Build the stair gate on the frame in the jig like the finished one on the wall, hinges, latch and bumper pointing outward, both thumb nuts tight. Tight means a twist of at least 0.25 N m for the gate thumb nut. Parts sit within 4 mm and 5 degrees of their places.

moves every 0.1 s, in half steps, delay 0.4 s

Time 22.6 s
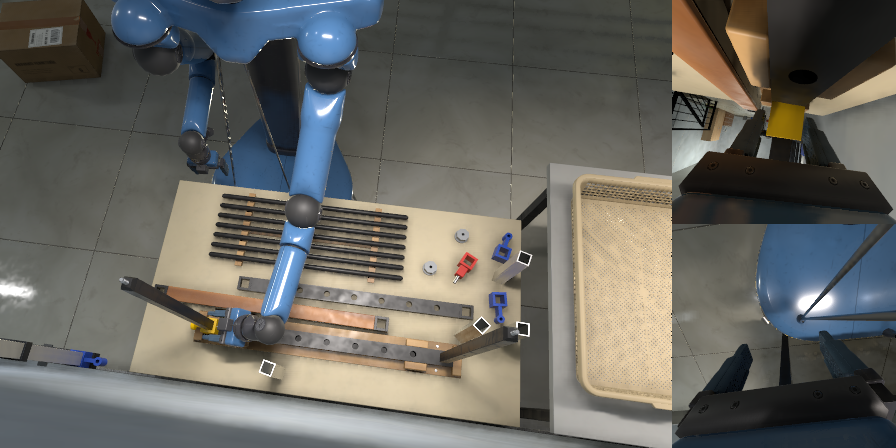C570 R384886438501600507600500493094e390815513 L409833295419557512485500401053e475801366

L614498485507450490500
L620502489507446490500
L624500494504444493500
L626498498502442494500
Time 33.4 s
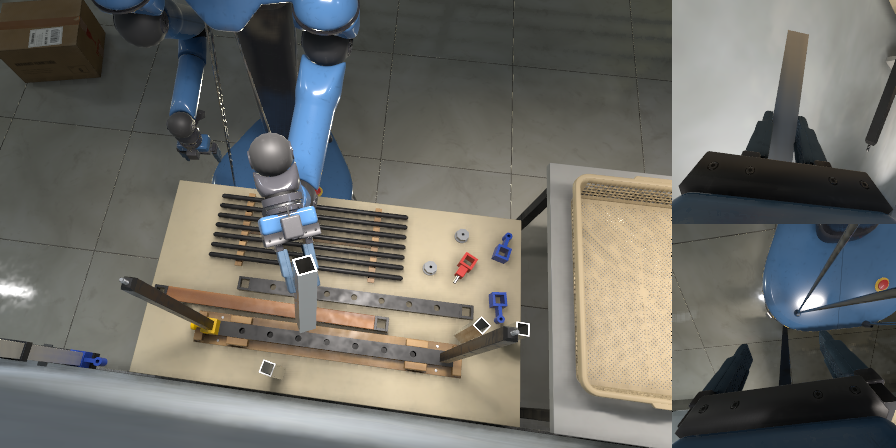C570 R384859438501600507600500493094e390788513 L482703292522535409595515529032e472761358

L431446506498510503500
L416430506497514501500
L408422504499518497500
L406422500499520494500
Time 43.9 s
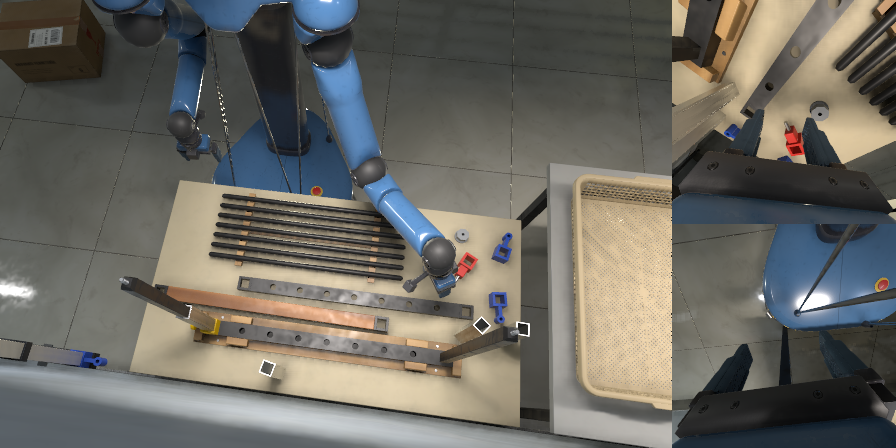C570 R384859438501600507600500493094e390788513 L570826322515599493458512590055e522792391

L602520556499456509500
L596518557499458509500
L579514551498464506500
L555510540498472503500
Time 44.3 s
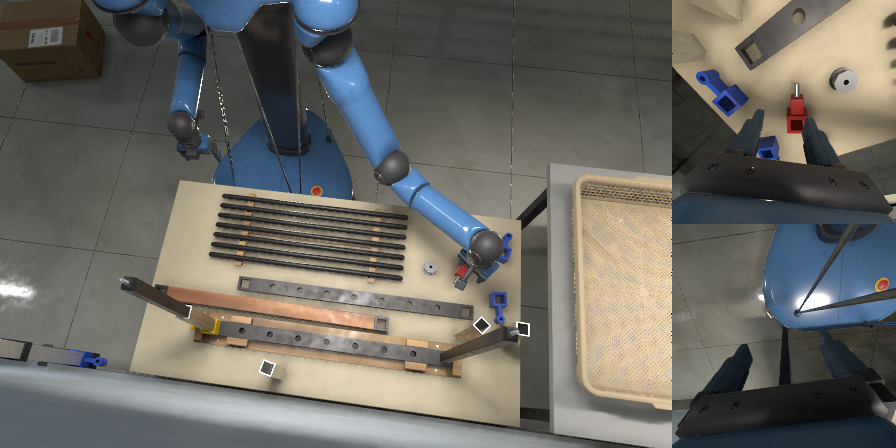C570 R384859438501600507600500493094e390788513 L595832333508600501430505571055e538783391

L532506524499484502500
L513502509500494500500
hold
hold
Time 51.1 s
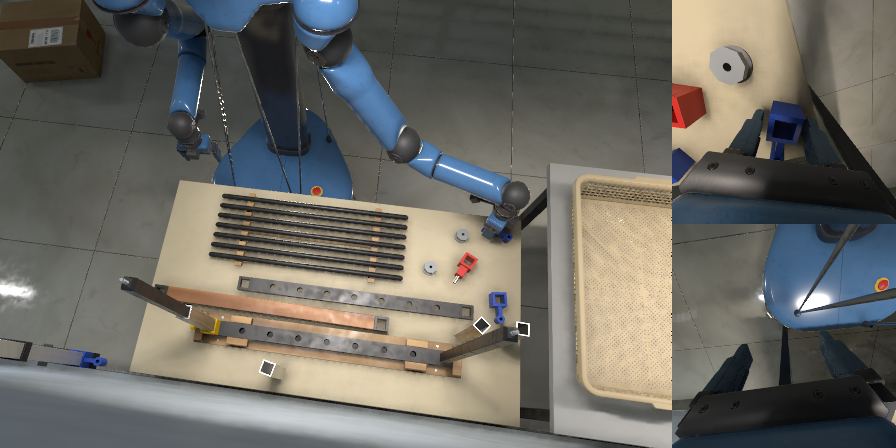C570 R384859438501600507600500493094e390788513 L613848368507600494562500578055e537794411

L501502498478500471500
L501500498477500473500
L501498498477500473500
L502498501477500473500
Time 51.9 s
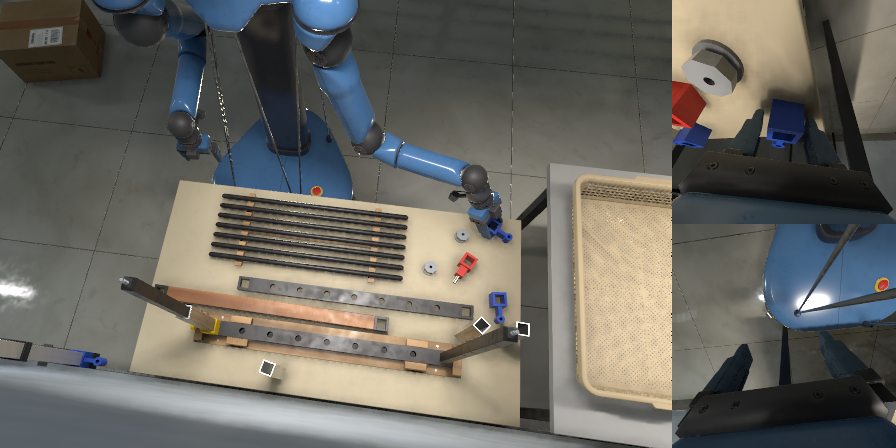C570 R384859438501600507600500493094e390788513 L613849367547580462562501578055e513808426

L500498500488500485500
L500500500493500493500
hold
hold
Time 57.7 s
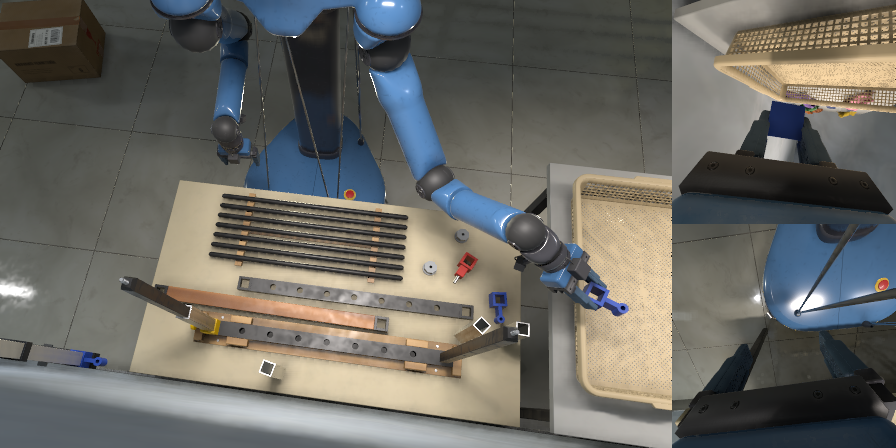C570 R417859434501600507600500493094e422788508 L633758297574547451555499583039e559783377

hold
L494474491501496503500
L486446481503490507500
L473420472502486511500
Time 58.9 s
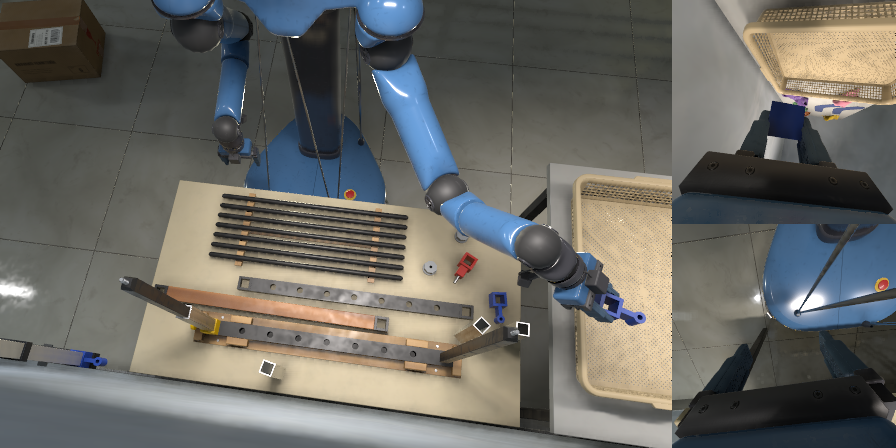C570 R417859434501600507600500493094e422788508 L623727285573560467539503592039e558747352

L409414489510490507500
L404420493506490499500
L398426494500490493500
L397446489494488484500
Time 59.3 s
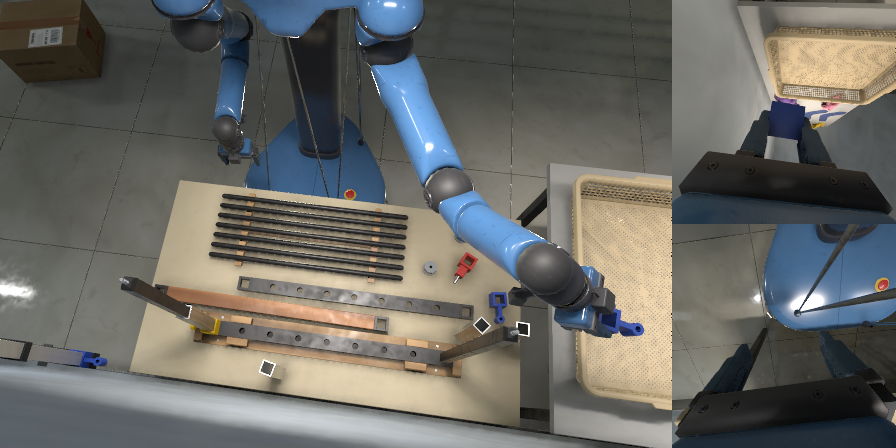C570 R417859434501600507600500493094e422788508 L606706278567572481530498596039e549715345

L400466484490488476500
L421490481490492476500
L448504484491494482500
L477506492494496491500
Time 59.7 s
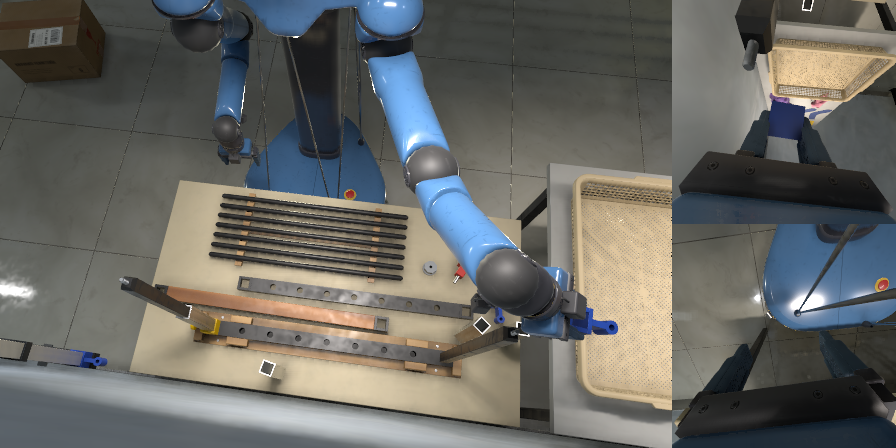C570 R417859434501600507600500493094e422788508 L584689276570570488521495598039e533696345

hold
hold
hold
hold
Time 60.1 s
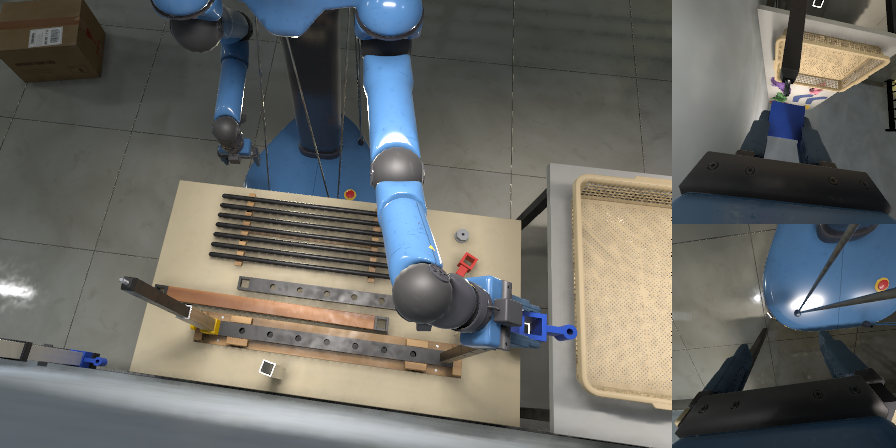C570 R417859434501600507600500493094e422788508 L568687272581557488515500599039e522700344

hold
hold
L503500499
hold
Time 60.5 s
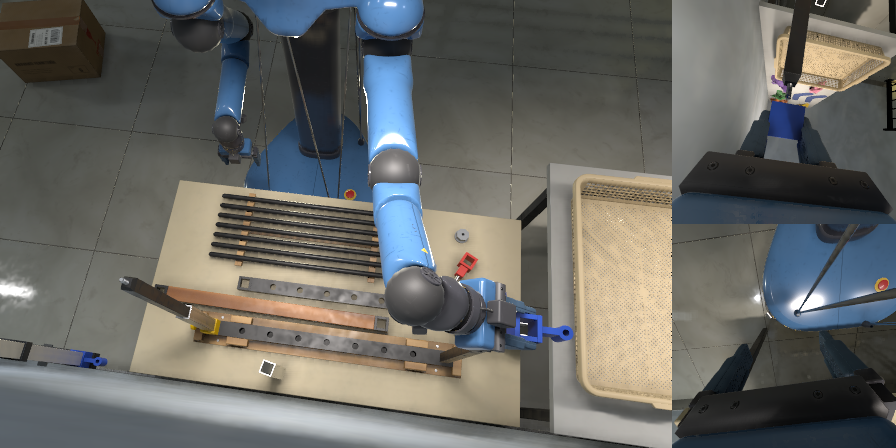C570 R417859434501600507600500493094e422788508 L568687272581558488515500599039e522700344

hold
hold
L499518502499500497500
L499538502499498497500
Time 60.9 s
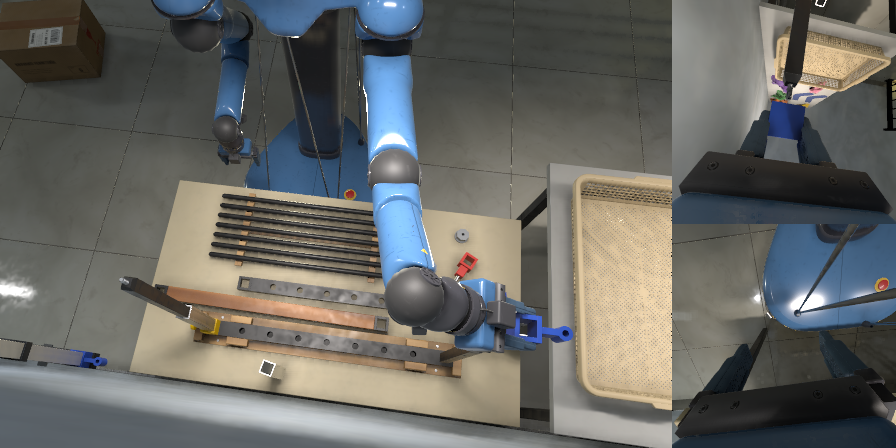C570 R417859434501600507600500493094e422788508 L568687272581558488515500599039e523700344

L500542500
L502532501
L501526503
L499522502
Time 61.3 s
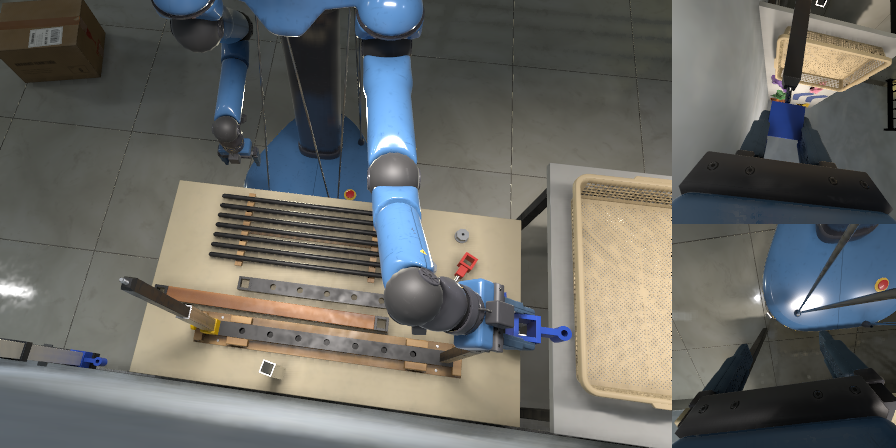C570 R417859434501600507600500493094e422788508 L568692272581557488514500599039e522707343

L499522502
L500526500
L501538498
L500558500
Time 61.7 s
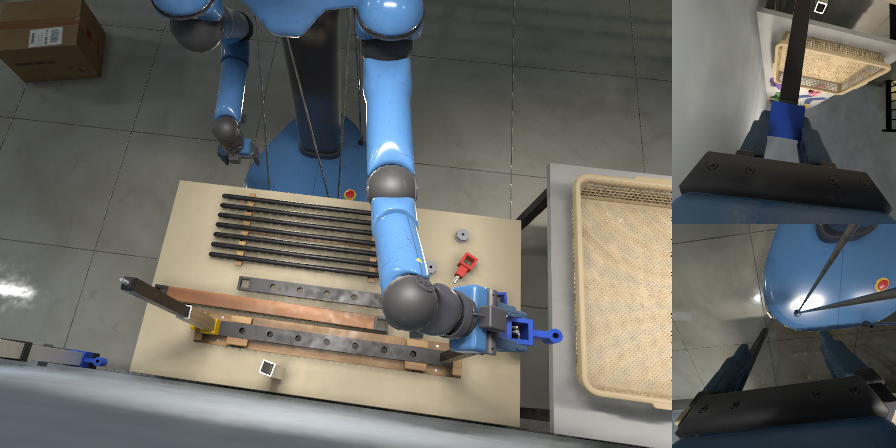C570 R417859434501600507600500493094e422788508 L568698272582557489514500599039e522714342

L500582500
L500600500
L500606500
L500608500
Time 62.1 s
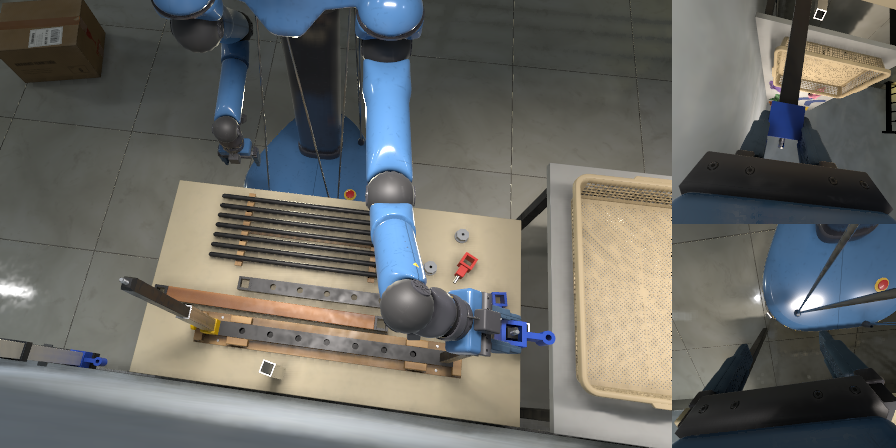C570 R417859434501600507600500493094e422788508 L568707272581557489514500599039e522723342

L500608500
L499608502
L499606502
L500606500
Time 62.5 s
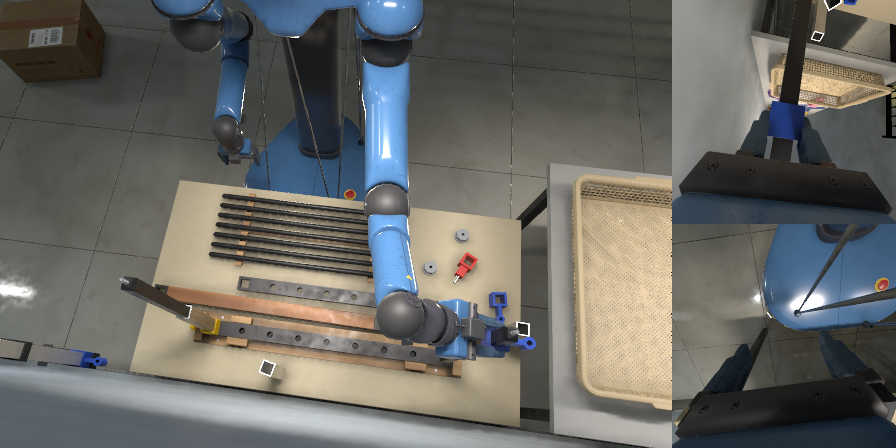C570 R417859434501600507600500493094e422788508 L568731272582557489514500599039e522743345

L500608500
L500608500
L500608500
L500608500
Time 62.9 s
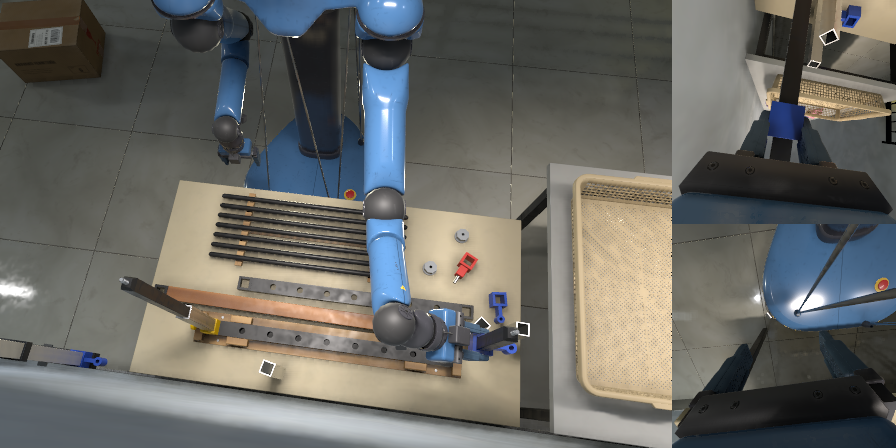C570 R417859434501600507600500493094e422788508 L568755272582557489514500599039e522758350

L500606500
L499606502
L499606502
L500602500
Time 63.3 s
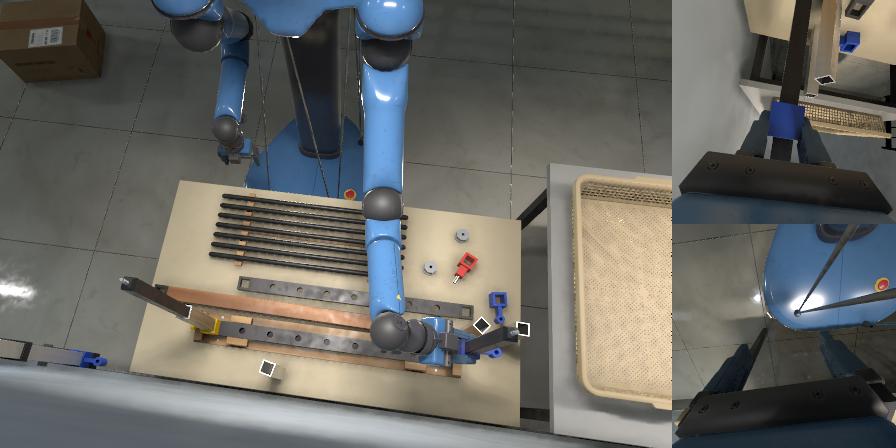C570 R417859434501600507600500493094e422788508 L568780272582557489513500599039e523768356

L500582500
L499558502
L499528502
L500506500
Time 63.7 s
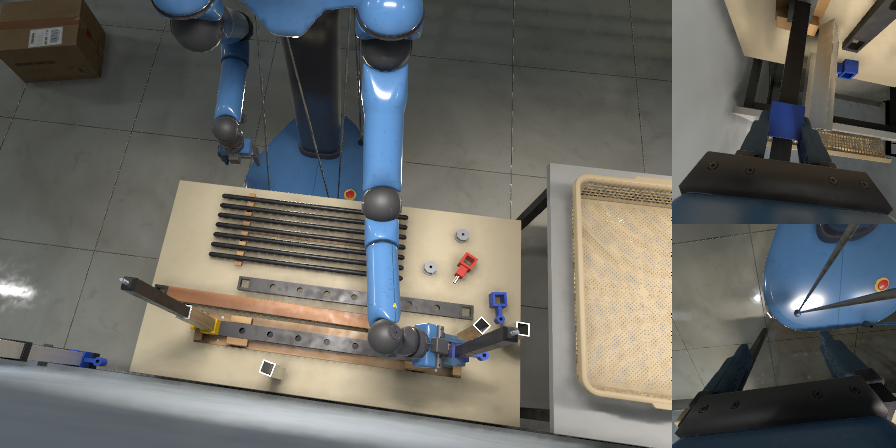C570 R417859434501600507600500493094e422788508 L568803272582557489513500599039e523773359

hold
L500498500
R500500500 L500500500
R500508500e500508500 L500508500e499512502
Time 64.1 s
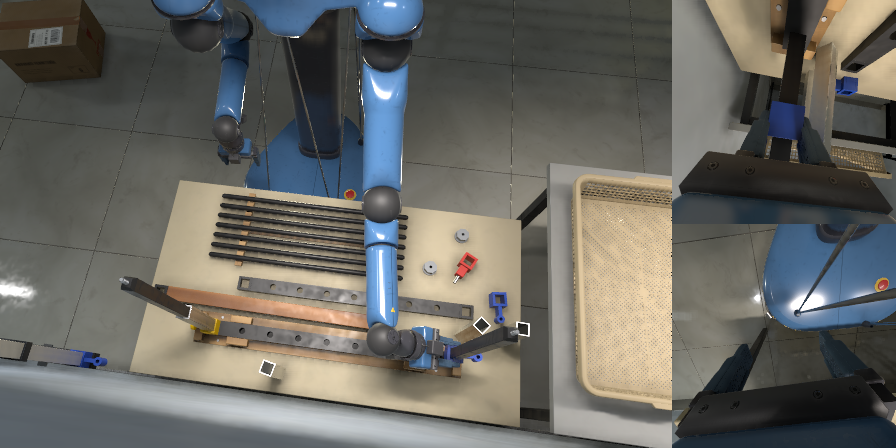C570 R417859434501600507600500493094e422788508 L568812272582557489514500599039e523773359

R500522500e500522500 L500520500e499526502
R500536500e500536500 L500534500e499538502
R500546500e500542500 L500546500e500542500
R500554500e499544497 L500554500e500542500
R500548500e500542500 L500546500e500542500
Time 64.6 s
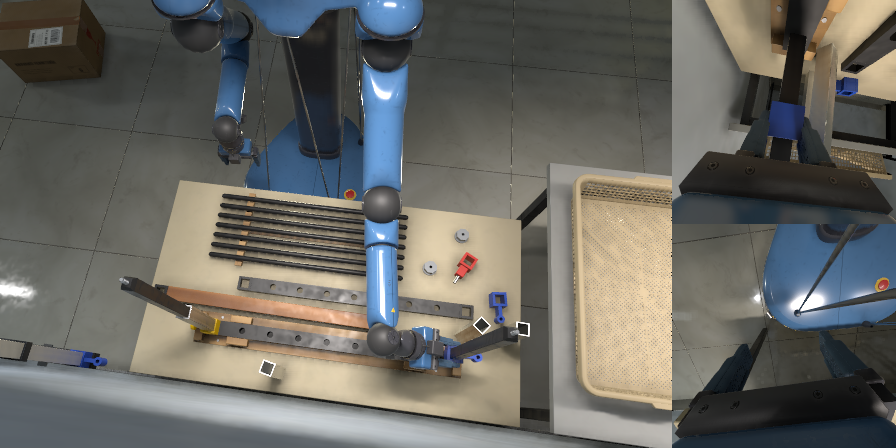C570 R417861434501600507600500493094e422791508 L568813272581557489514500599039e523775359

R500540500e500540500 L500540500e499542502
R500538500e500540500 L500538500e499542502
R500540500e500540500 L500540500e499542502
R500540500e500540500 L500540500e499542502
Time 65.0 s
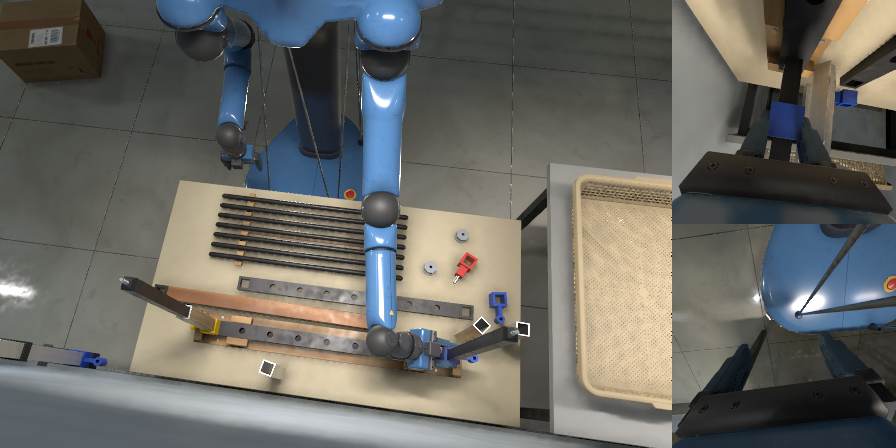C570 R417872434501600507600500493094e422800508 L568824272582557489514500599039e523785359

R500534500e500540500 L500534500e499544502
R500524500e501536503 L500522500e499540502
L500510500
L500500500498500499500
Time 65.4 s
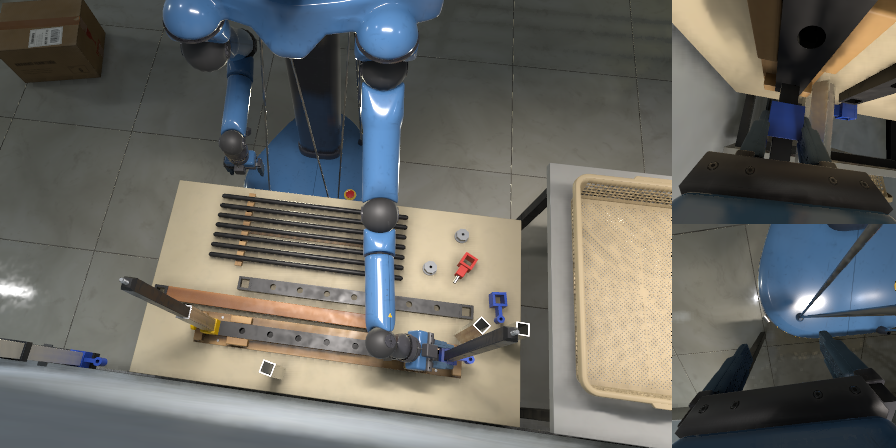C570 R417881434501600507600500493094e422810508 L568833272582557489514500599039e523794359

hold
L499502502
hold
hold
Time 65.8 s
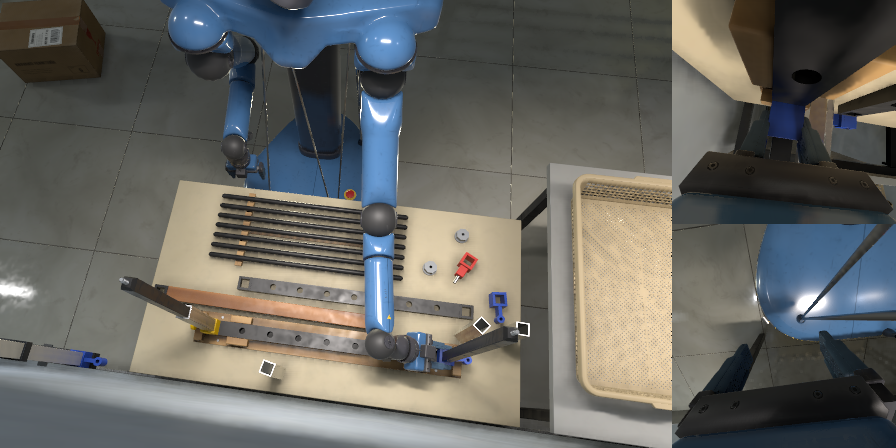C570 R417885434501600507600500493094e422814508 L569837272582557489514500599039e523799359

L500502500
L500502500500500500514
L500502500
hold
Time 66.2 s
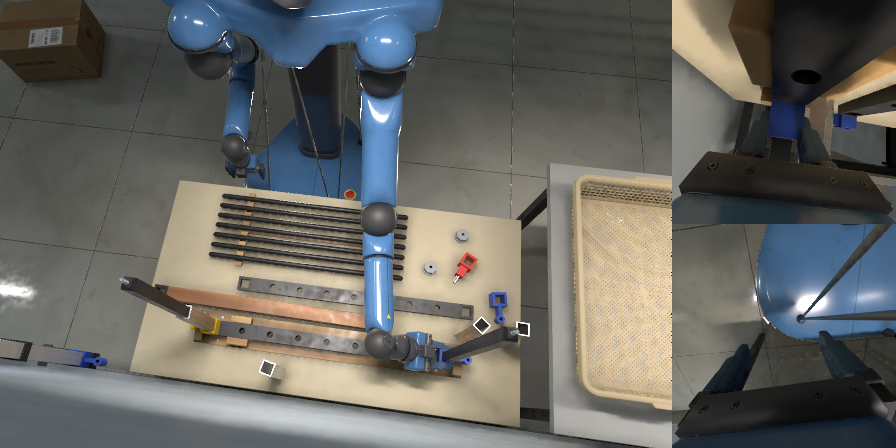C570 R417885434501600507600500493094e422814508 L568837272582556488514501599039e523799359

hold
hold
hold
hold
hold
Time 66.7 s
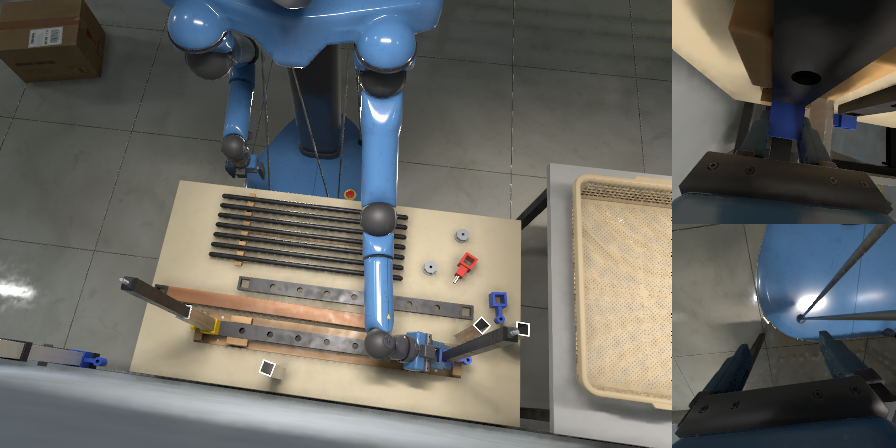C570 R417885434501600507600500493094e422814508 L568838272582556488514500599050e523799359

hold
L481480504
L459456507500500500493
L442442504500504500500
L432442500501510503500
L418454489502528504500
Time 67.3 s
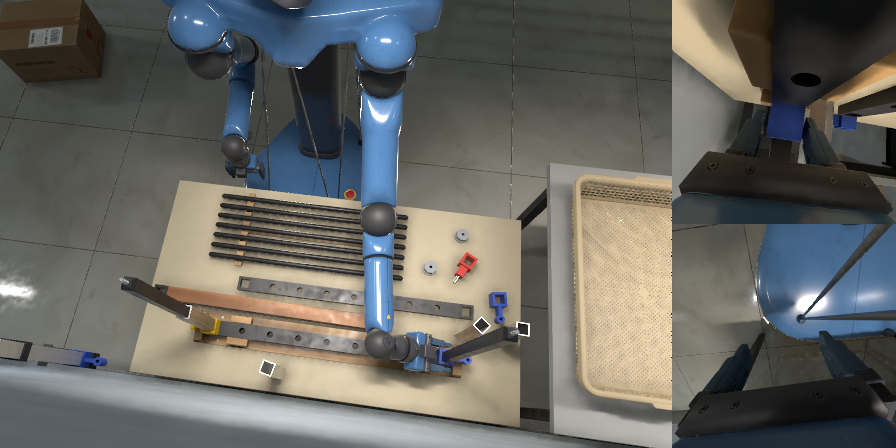C570 R417885434501600507600500493094e422814508 L568837273582556488514500599053e522800359

L409466477502546504500
L404472474499556504500
L403472476496558502500
L400470484494558501500
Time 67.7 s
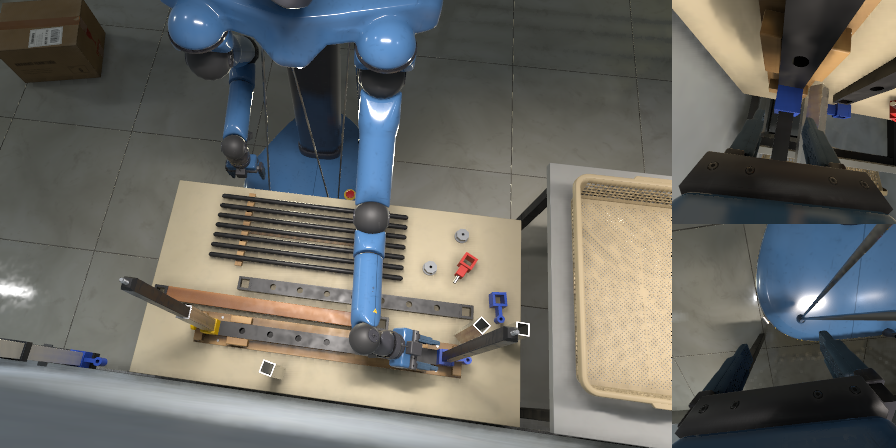C570 R417885434501600507600500493094e422814508 L554825273580558483521501598046e515803362

L400468491493558500500
L399464497490558501500
L396462505488558499500
L393460512487556498500
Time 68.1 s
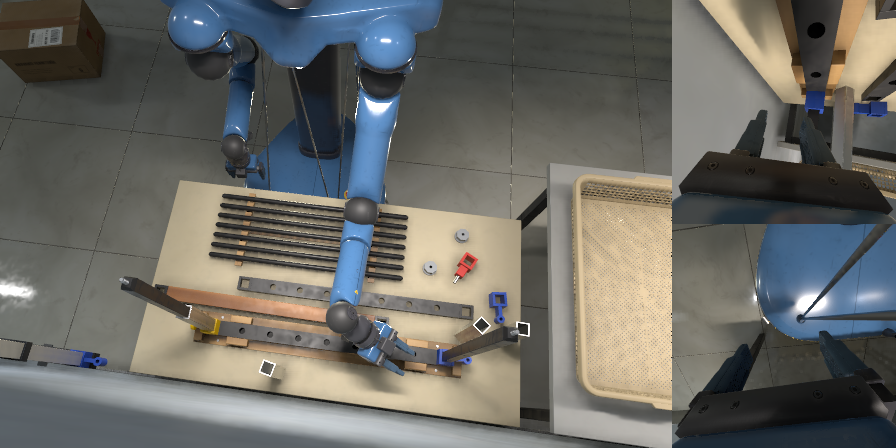C570 R417885434501600507600500493094e422814508 L532819267564559451560502580046e510811371

L392458517486556500500
L391456518486558500500
L393458520485556497500
L393460522483556496500
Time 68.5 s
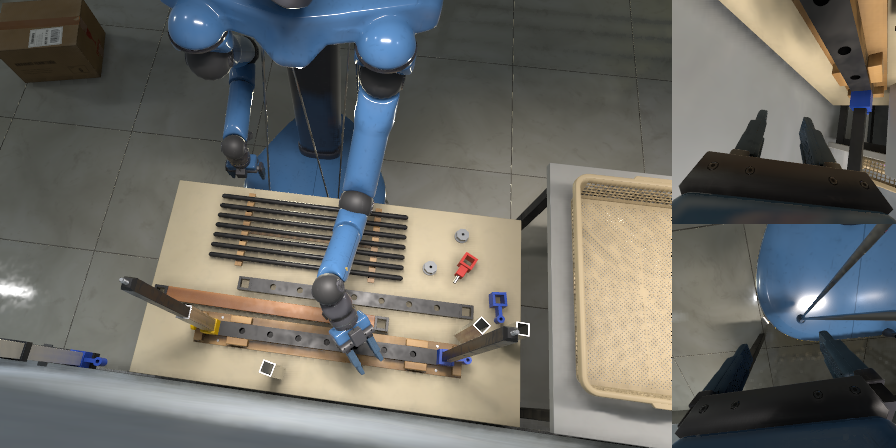C570 R417885434501600507600500493094e422814508 L509811268535554424589507546046e508818380

L395464521483556496500
L397470513484554494500
L403478505487552494500
L422490498492540494500
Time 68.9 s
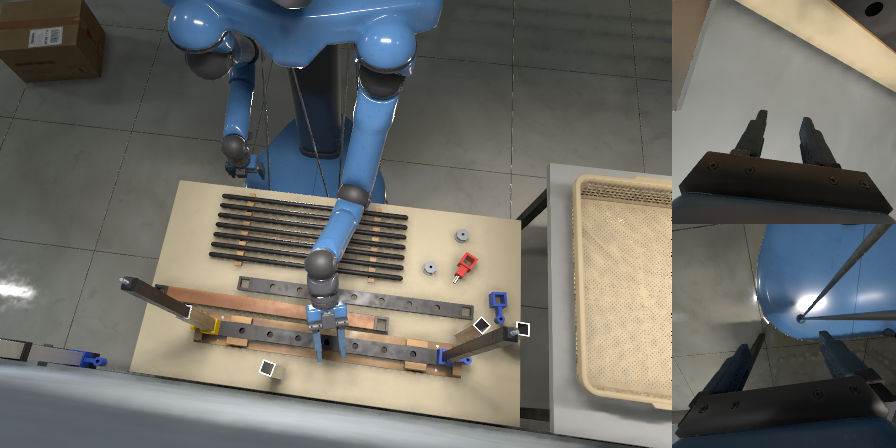C570 R417885434501600507600500493094e422814508 L484801272499544410600508503046e507822386

L447500493495528497500
L473502494498514499500
L492502497500504500500
hold
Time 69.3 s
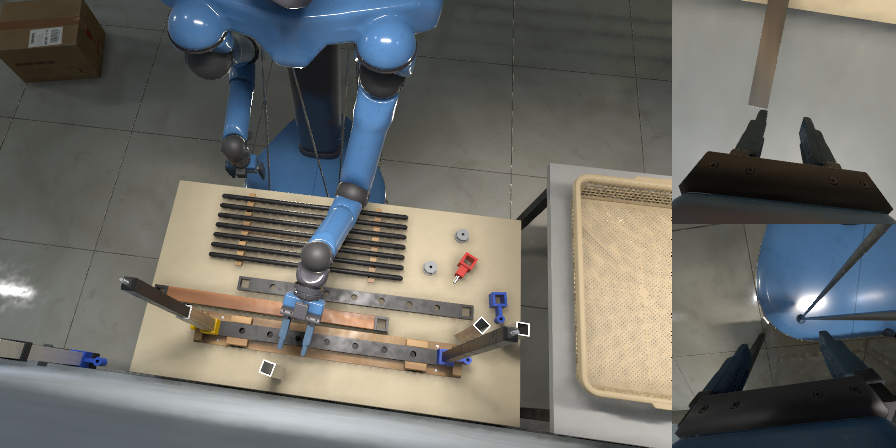C570 R417885434501600507600500493094e422814508 L462795275465535413593502464046e506821385

hold
hold
hold
L494504494501492498500
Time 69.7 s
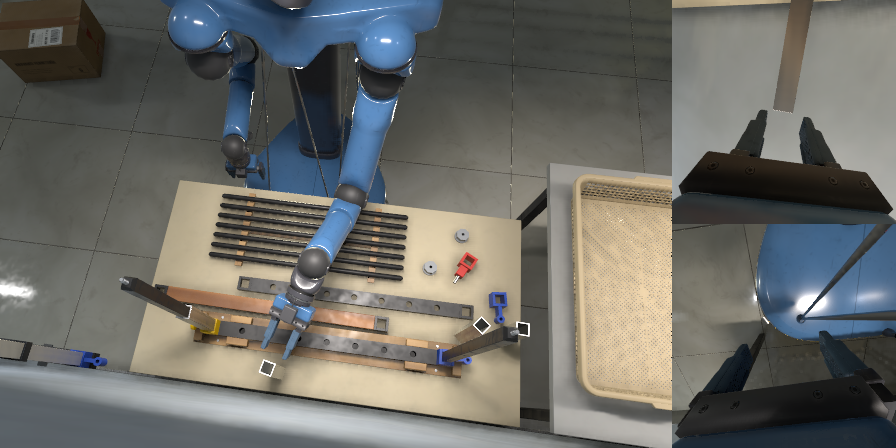C570 R417885434501600507600500493094e422814508 L457795274458534416589500455046e506821384

L490510486501484498500
L488518482500484500500
L489524481500488500500
L490526476
L491528477
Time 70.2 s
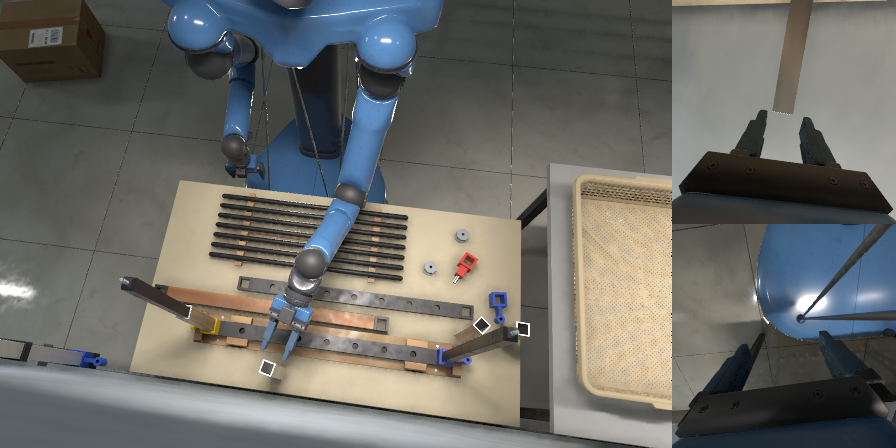C570 R417885434501600507600500493094e422814508 L456796272463535414592500460046e504820384

L493528478
L493524481
L497514491
hold
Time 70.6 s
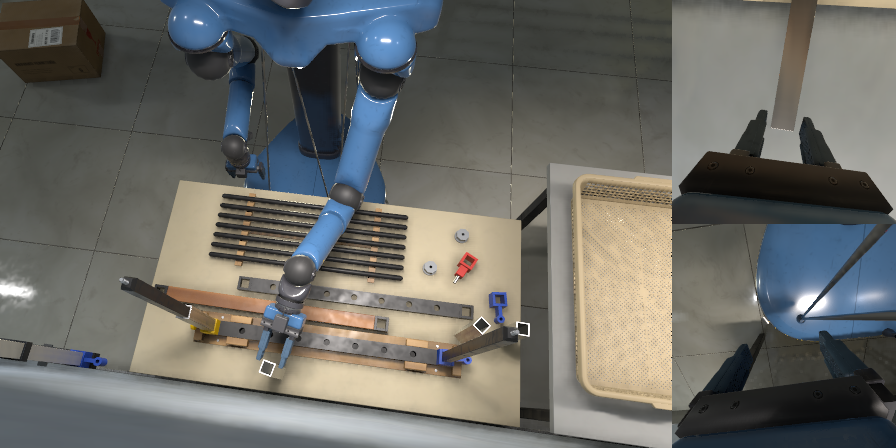C570 R417885434501600507600500493094e422814508 L453802267468535412594500465046e502819383

hold
L500500500500500500460
L500500500500500500460
L500500500500500500460
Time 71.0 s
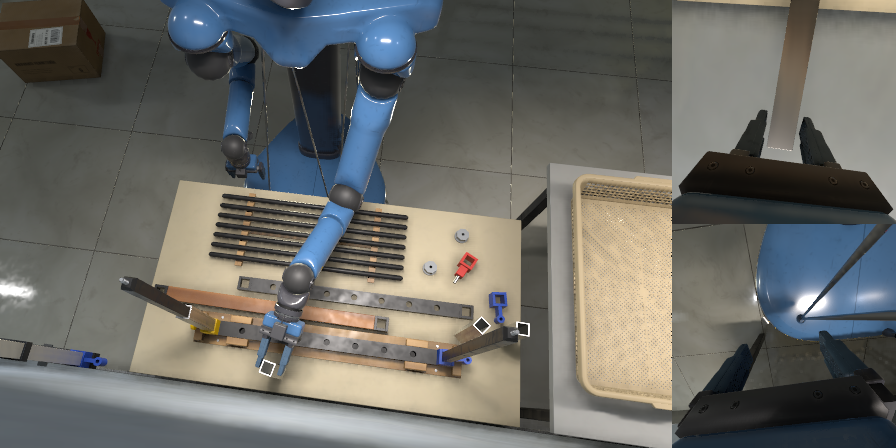C570 R417885434501600507600500493094e422814508 L453806265468535412594500465046e502818383

hold
L500500500500500500468
hold
hold
hold
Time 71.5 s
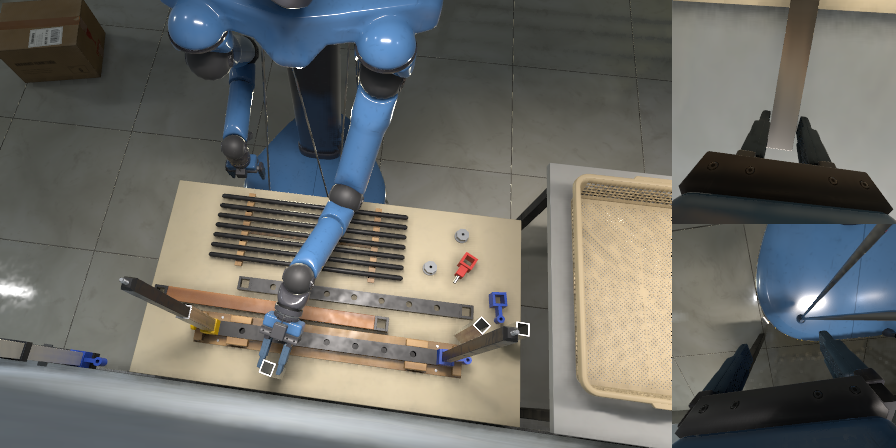C570 R417885434501600507600500493094e422814508 L453806265468535412594500465032e502818383

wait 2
L500470500
L500438500
L505416503501502496500
L515412513501506488500
L535420526500516476500
L552436537497526464500
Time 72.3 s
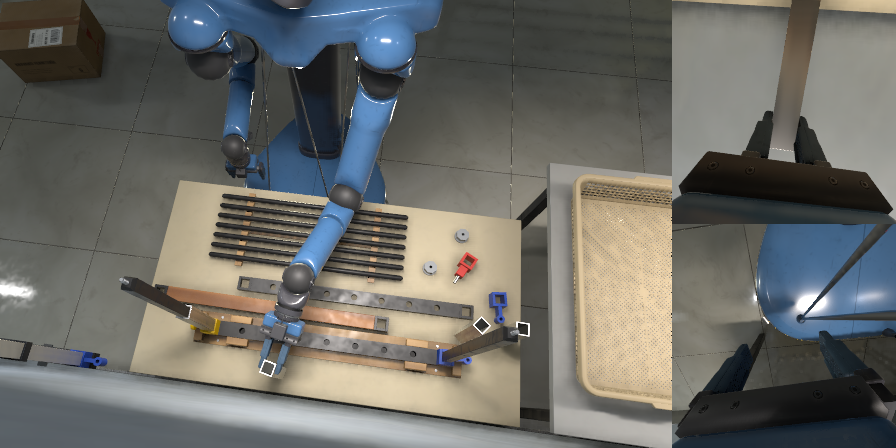C570 R417885434501600507600500493094e422814508 L453802265468535412594500465032e501816381

L560434543493534459500
L561422541487538458500
L558404536481538461500
L555390530477536466500
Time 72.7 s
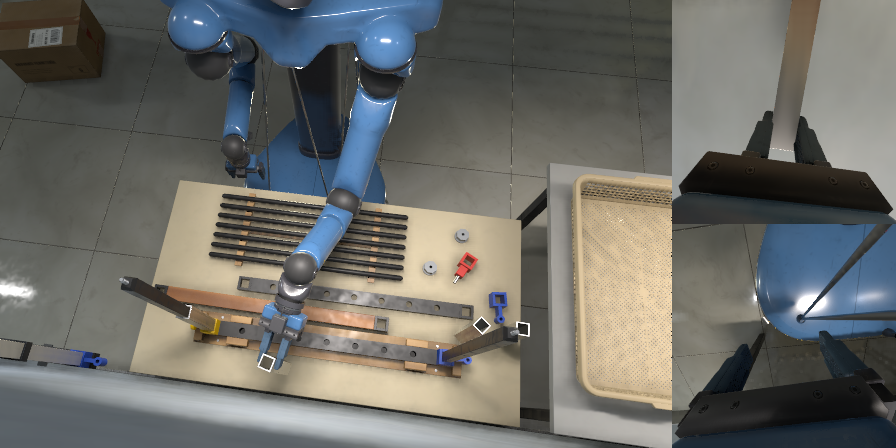C570 R417885434501600507600500493094e422814508 L458784269465540415589487457032e502812375

L551382525476530472500
L546378521473526475500
L543376519474520478500
L542376516476516482500
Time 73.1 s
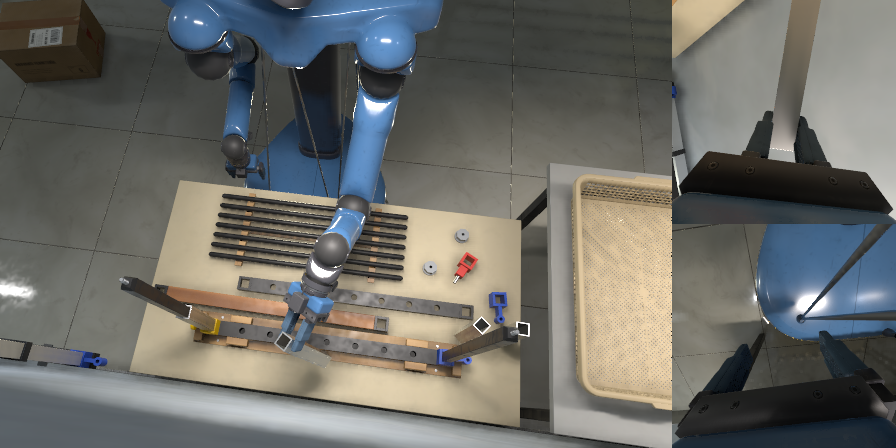C570 R417885434501600507600500493094e422814508 L471765278455543422566457439032e509805365

L540374515477512484500
L538374516477508487500
L535374516481506489500
L535374516484504492500
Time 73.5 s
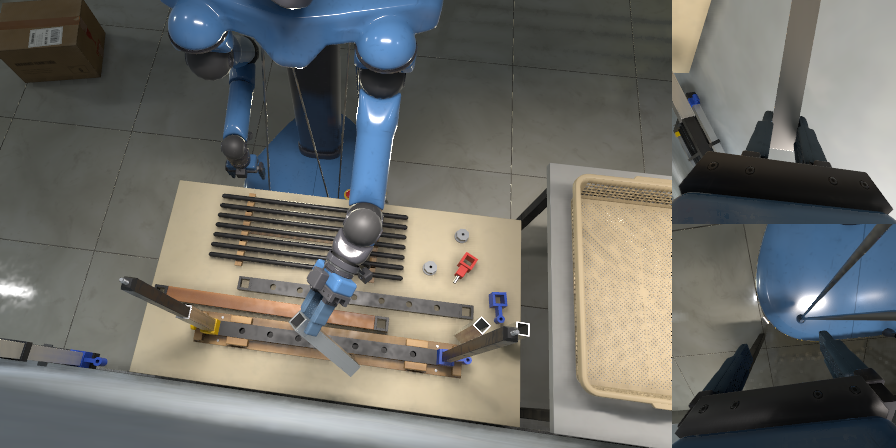C570 R417885434501600507600500493094e422814508 L481738282449537423545435439032e516789353

L537374517486500496500
L535374519487498498500
L535374516490494501500
L536374515495492504500
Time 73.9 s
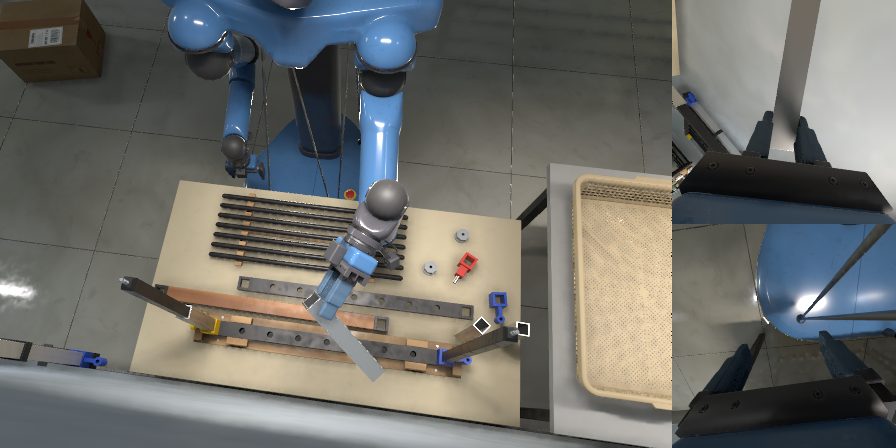C570 R417885434501600507600500493094e422814508 L490710286447531421534422447032e522768345

L537374513498490511500
L543376507502486516500
L552380499509482523500
L561388488514478529500
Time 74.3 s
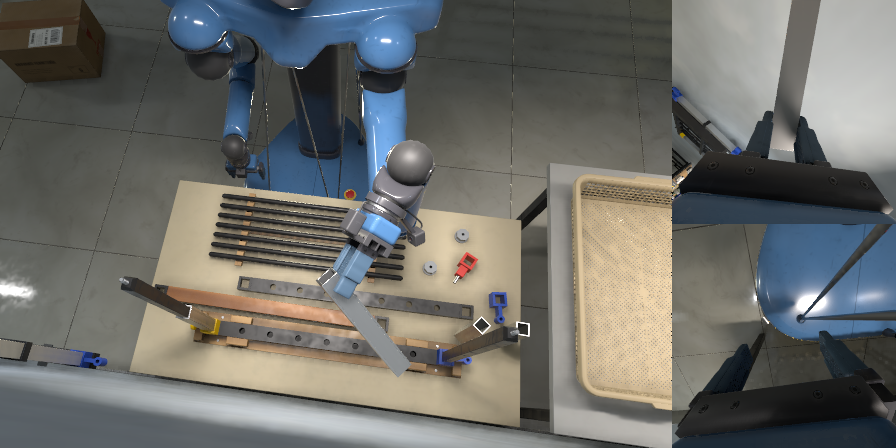C570 R417885434501600507600500493094e422814508 L498683289450525417534418454032e528744342

L574408473520472535500
L588432458524468540500
L601458450523468542500
L609480448523468542500
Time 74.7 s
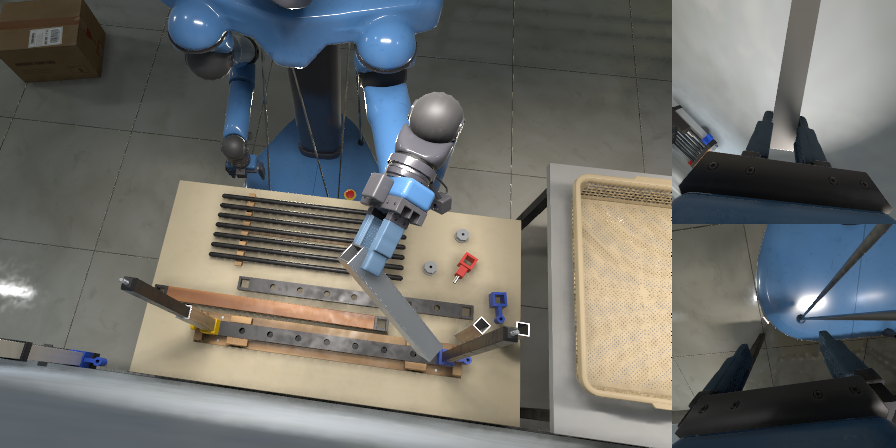C570 R417885434501600507600500493094e422814508 L508655290456523413551427455032e535718347

L618496449523466542500
L624506458520466542500
L624512470515468539500
L619512481512470537500
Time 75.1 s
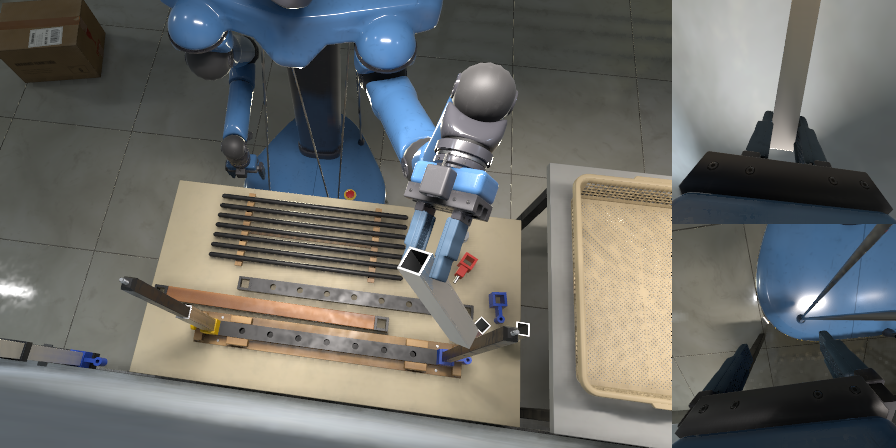C570 R417885434501600507600500493094e422814508 L528642281469528409579455459032e543701356

L593510490507476529500
L565506496505484518500
L533502498502492508500
hold
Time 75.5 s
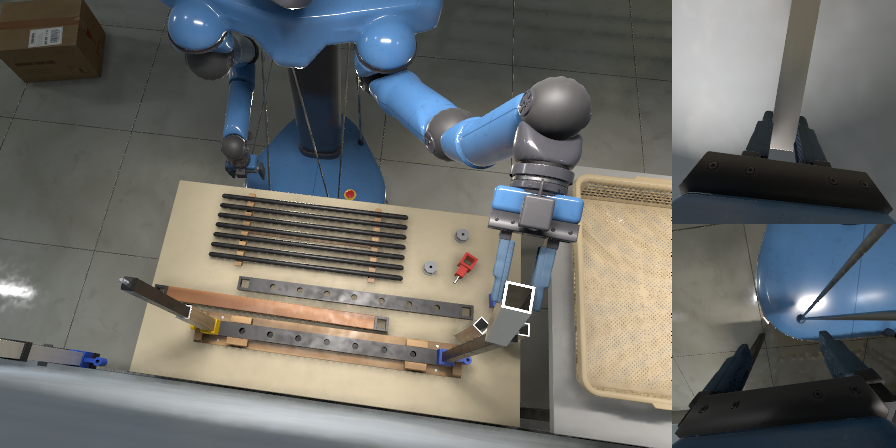C570 R417885434501600507600500493094e422814508 L555643273481534408596488476032e553692365

hold
hold
L501516498500498500500
L499532497
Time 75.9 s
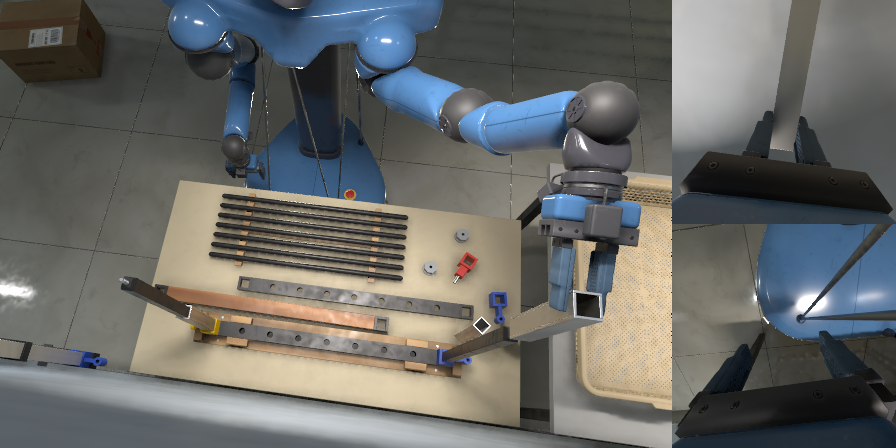C570 R417885434501600507600500493094e422814508 L567644272486534407599500485032e556690368

L498540496
L498538499
L499530502
L499522502
